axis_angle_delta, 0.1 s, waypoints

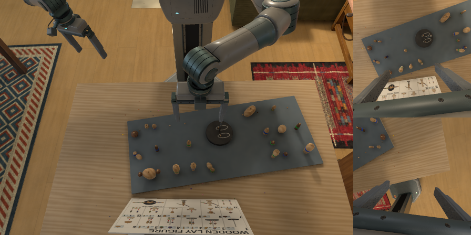R 378 -417 281, -1 18 -98, -41 -90 -16, 128. L 714 25 333, 0 0 -100, 0 100 0, 128. Base. Camera 1128 7 1089, -48 -6 -88, -3 100 -6

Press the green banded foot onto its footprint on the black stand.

right position: 0.5 0.5 0.7; rotation: -0.99 0.11 0.00 2.0
left position: 0.0 0.0 0.0; rotation: -0.65 -0.75 0.11 0.1
base: 0.0 0.0 0.0
